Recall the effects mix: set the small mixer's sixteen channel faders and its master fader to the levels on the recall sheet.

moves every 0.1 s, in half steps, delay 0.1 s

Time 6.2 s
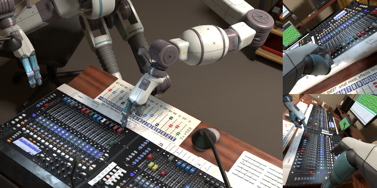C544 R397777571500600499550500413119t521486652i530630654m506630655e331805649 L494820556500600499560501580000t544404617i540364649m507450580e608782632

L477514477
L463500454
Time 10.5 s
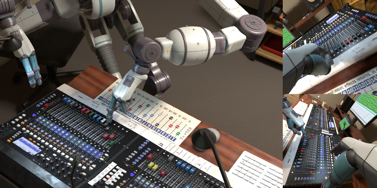C544 R397777570499600499550500413119t521486652i530630654m506630655e331805649 L478822561500600500560500580000t544404617i540364649m507450580e599784626

L459490445e451488468
L470492459e463494477
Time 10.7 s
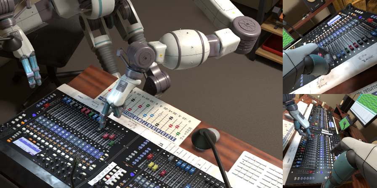C544 R396777570499600500550500413119t521486652i530630654m506630655e331805649 L471820552501600501560499580000t544404617i540364649m507450580e590782619

L484496477e478498488
L495498495e497498497
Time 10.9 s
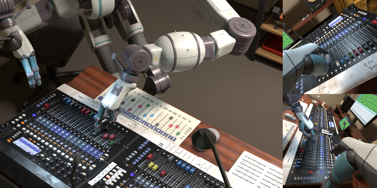C544 R396777570499600500550500413119t521486652i530630654m506630655e331805649 L468820548501600501560499580000t544404617i540364649m507450580e587781618

L523492535e535500518
L548486575e566502539
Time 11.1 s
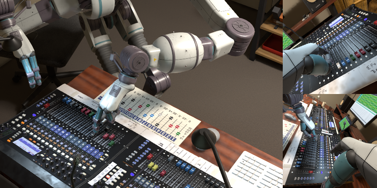C544 R396777570499600500550500413119t521486652i530630654m506630655e331805649 L468820548501600500560499580000t544404617i540364649m507450580e587781618

L553496600e577510550
L543512599e566516547
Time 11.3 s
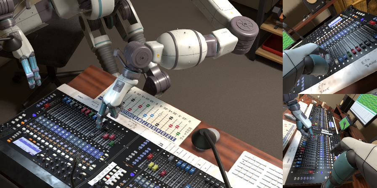C544 R396777570500600500550500413119t521486652i530630654m506630655e331805649 L473818555500600500560500580000t544404617i540364649m507450580e594781621

L522524564e536518528
L500524521e508512508
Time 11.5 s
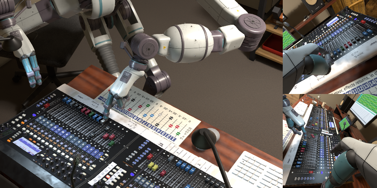C544 R397777571500600499550500413119t521486652i530630654m506630655e331805649 L478819566500600499560501580000t544404617i540364649m507450580e601783627

L480514482e481504486
L469502462e466496474
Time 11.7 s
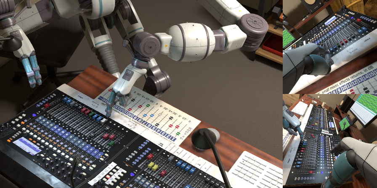C544 R397777570500600499550500413119t521486652i530630654m506630655e331805649 L478821569500600499560501580000t544404617i540364649m507450580e602784628

L469494460e466492474
L477494469
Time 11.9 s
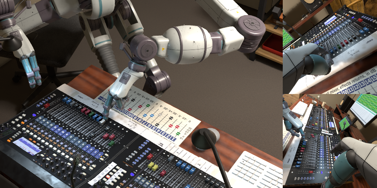C544 R396777570499600500550500413119t521486652i530630654m506630655e331805649 L475822565500600500560500580000t544404617i540364649m507450580e599784625

L486496482
L493496494
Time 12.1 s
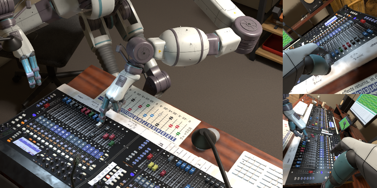C544 R396777570499600500550500413119t521486652i530630654m506630655e331805649 L472821561501600500560499580000t544404617i540364649m507450580e595783623

L508488515
L521480537
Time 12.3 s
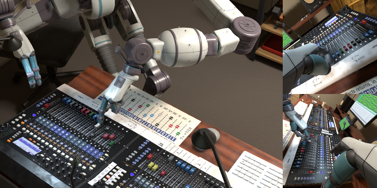C544 R396777570499600500550500413119t521486652i530630654m506630655e331805649 L472821561501600500560500580000t544404617i540364649m507450580e595783623

L519490553
L509506557
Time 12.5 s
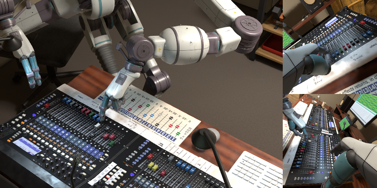C544 R396777570500600500550500413119t521486652i530630654m506630655e331805649 L473819564500600500560500580000t544404617i540364649m507450580e597783624

L500520537
L492522508e498506499
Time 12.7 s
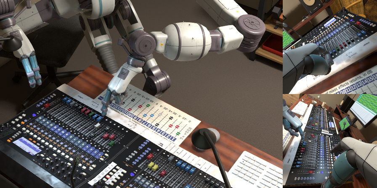C544 R397777570500600499550500413119t521486652i530630654m506630655e331805649 L475820571500600499560501580000t544404617i540364649m507450580e600785626

L473512470e472496480
L456496442e451492466
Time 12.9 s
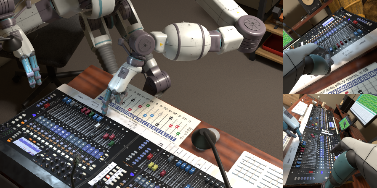C544 R396777570500600499550500413119t521486652i530630654m506630655e331805649 L474822571500600500560500580000t544404617i540364649m507450580e598784625

L452490439e446490464
L461492452e456492471
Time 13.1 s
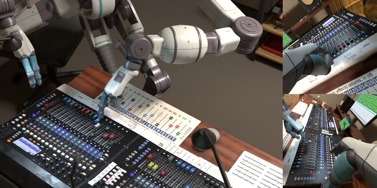C544 R397777570499600499550500413119t521486652i530630654m506630655e331805649 L470821566500600500560500580000t544404617i540364649m507450580e594784623

L479496471e475496485
L494496492e495498496
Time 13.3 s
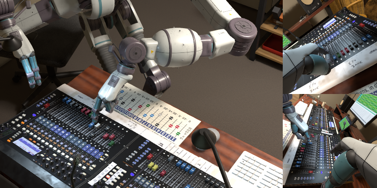C544 R396777570499600500550500413119t521486652i530630654m506630655e331805649 L465821560501600501560499580000t544404617i540364649m507450580e589783619

L516488523e523498513
L533484555e543498524
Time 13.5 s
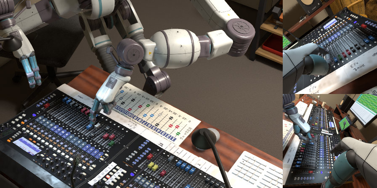C544 R396777570499600500550500413119t521486652i530630654m506630655e331805649 L464820559501600500560499580000t544404617i540364649m507450580e588782619

L534492574e548500528
L523508575
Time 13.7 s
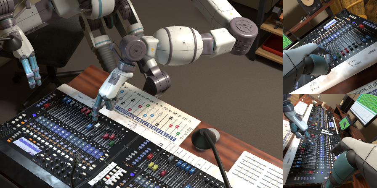C544 R396777570500600500550500413119t521486652i530630654m506630655e331805649 L468819564500600500560500580000t544404617i540364649m507450580e592782621

L510522548
L496524513
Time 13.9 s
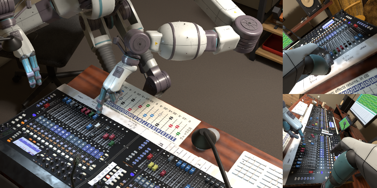C544 R397777570500600499550500413119t521486652i530630654m506630655e331805649 L471820574500600499560501580000t544404617i540364649m507450580e598784625

L479512478
L465500455
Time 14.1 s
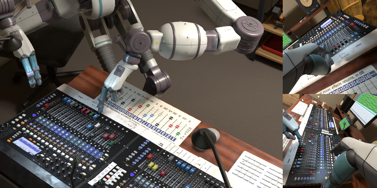C544 R396777570500600499550500413119t521486652i530630654m506630655e331805649 L470822574500600499560500580000t544404617i540364649m507450580e596785623

L455492444
L456492442e448486469
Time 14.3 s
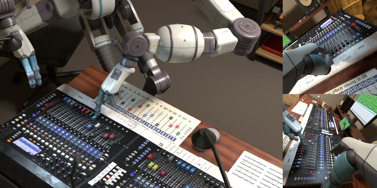C544 R397777570499600499550500413119t521486652i530630654m506630655e331805649 L467821570500600500560500580000t544404617i540364649m507450580e593785622

L464492451e457488476
L473494463e469492483
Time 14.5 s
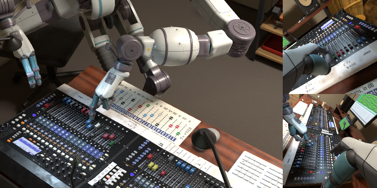C544 R396777570499600500550500413119t521486652i530630654m506630655e331805649 L461820562501600500560499580000t544404617i540364649m507450580e585783617

L483496481e482496489
L497496497
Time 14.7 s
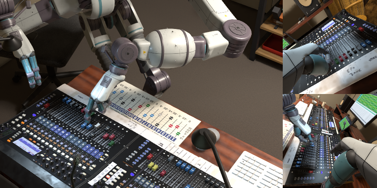C544 R396777570499600500550500413119t521486652i530630654m506630655e331805649 L459820560501600501560499580000t544404617i540364649m507450580e584782616

L521490531
L542486566
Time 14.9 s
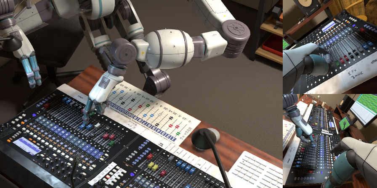C544 R396777570500600500550500413119t521486652i530630654m506630655e331805649 L459820560501600500560499580000t544404617i540364649m507450580e585782617

L544496589
L535508591e551510533
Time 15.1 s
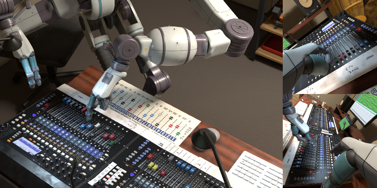C544 R396777570500600500550500413119t521486652i530630654m506630655e331805649 L462818565500600500560500580000t544404617i540364649m507450580e588782618

L518510557e530502519
L505506520
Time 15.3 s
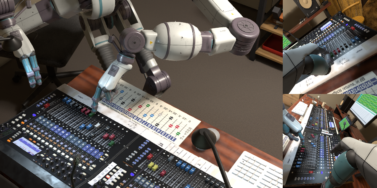C544 R397777570500600499550500413119t521486652i530630654m506630655e331805649 L466819575500600499560501580000t544404617i540364649m507450580e594784622

L499504502
hold
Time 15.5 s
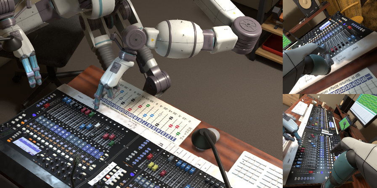C544 R396777570500600499550500413119t521486652i530630654m506630655e331805649 L467819578500600499560501580000t544404617i540364649m507450580e595784623

L500502500
L498512501
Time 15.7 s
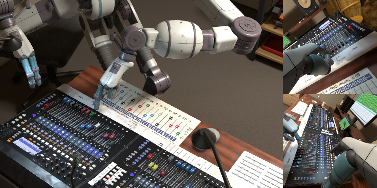C544 R396777570500600500550500413119t521486652i530630654m506630655e331805649 L467820577500600500560500580000t544404617i540364649m507450580e595784623

L492520498
L479514478
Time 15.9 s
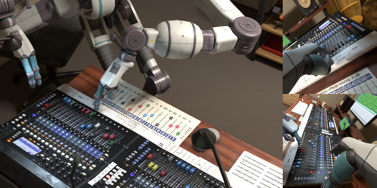C544 R396777570500600499550500413119t521486652i530630654m506630655e331805649 L467821578500600500560500580000t544404617i540364649m507450580e595784623

L468500458
L474496466
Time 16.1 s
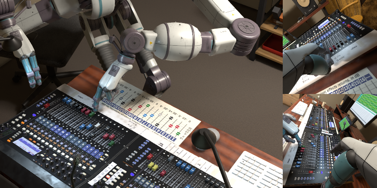C544 R397777570499600499550500413119t521486652i530630654m506630655e331805649 L464822575500600500560500580000t544404617i540364649m507450580e590785620

L489496487
L505486512
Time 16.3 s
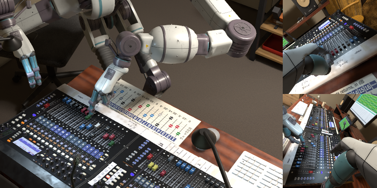C544 R396777570499600500550500413119t521486652i530630654m506630655e331805649 L462822571501600500560499580000t544404617i540364649m507450580e589785619

L512478530
L509488542
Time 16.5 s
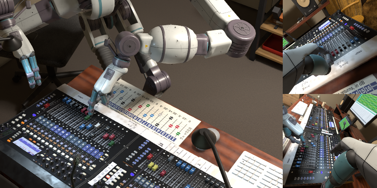C544 R396777570500600500550500413119t521486652i530630654m506630655e331805649 L462821572501600500560500580000t544404617i540364649m507450580e589784620

L500506546e511502507
L496518530e505506504
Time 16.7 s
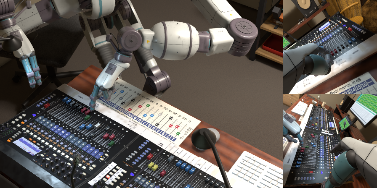C544 R397777570500600500550500413119t521486652i530630654m506630655e331805649 L463819577500600500560500580000t544404617i540364649m507450580e591784621

L492522506
L478512475
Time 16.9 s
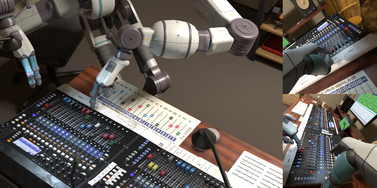C544 R396777570500600500550500413119t521486652i530630654m506630655e331805649 L463821580500600499560500580000t544404617i540364649m507450580e592785621

L463498453
L460492450
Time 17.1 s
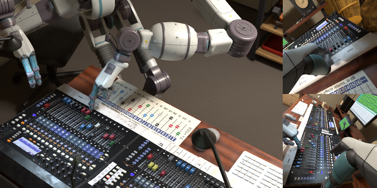C544 R397777570499600499550500413119t521486652i530630654m506630655e331805649 L461822579500600500560500580000t544404617i540364649m507450580e590786620

L467494460
L482496474
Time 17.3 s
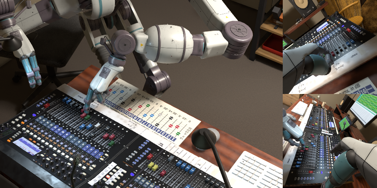C544 R396777570499600500550500413119t521486652i530630654m506630655e331805649 L456821572501600500560499580000t544404617i540364649m507450580e583785616

L496496493
L513488520e519490507
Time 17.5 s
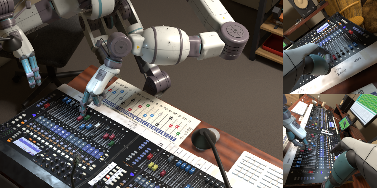C544 R396777570499600500550500413119t521486652i530630654m506630655e331805649 L454821570501600500560499580000t544404617i540364649m507450580e582785616

L527482547e536486514
L526492563
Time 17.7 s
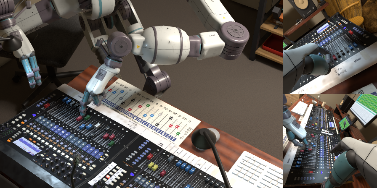C544 R396777570500600500550500413119t521486652i530630654m506630655e331805649 L456820573500600500560500580000t544404617i540364649m507450580e585783617

L517508565
L503520542
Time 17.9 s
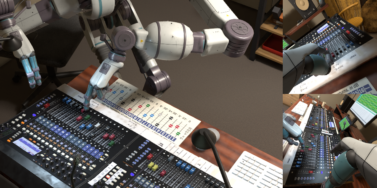C544 R396777570500600500550500413119t521486652i530630654m506630655e331805649 L458819578500600499560500580000t544404617i540364649m507450580e587783618

L495522511
L476512475
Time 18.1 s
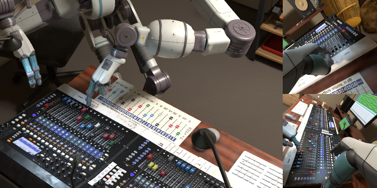C544 R397777570500600499550500413119t521486652i530630654m506630655e331805649 L459821583500600499560501580000t544404617i540364649m507450580e589785619

L460498448
L450490434e448470469
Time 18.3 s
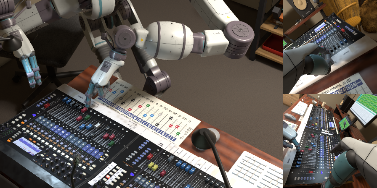C544 R397777570499600499550500413119t521486652i530630654m506630655e331805649 L457822581500600500560500580000t544404617i540364649m507450580e587786618

L448490432e451440466
L457490445e460446472
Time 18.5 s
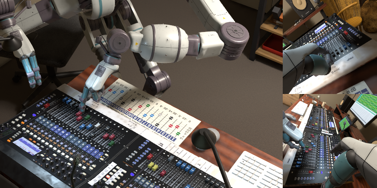C544 R396777570499600500550500413119t521486652i530630654m506630655e331805649 L452821575501600500560499580000t544404617i540364649m507450580e581784615

L469494460e469476483
L482496476
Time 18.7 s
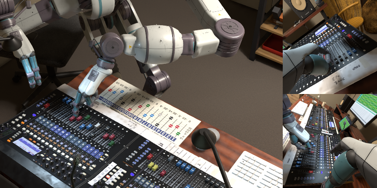C544 R396777570499600500550500413119t521486652i530630654m506630655e331805649 L447821568501600501560499580000t544404617i540364650m507450580e576777612

L498496493e500494500
L523490535e537454508
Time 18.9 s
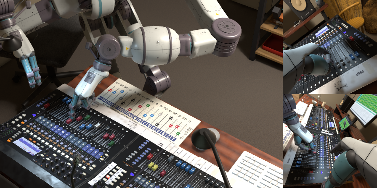C544 R396777570499600500550500413119t521486652i530630654m506630655e331805649 L445820565501600501560499580000t544404617i540364649m507450580e573776611

L548486575e565448520
R501498502 L553496600e569480527
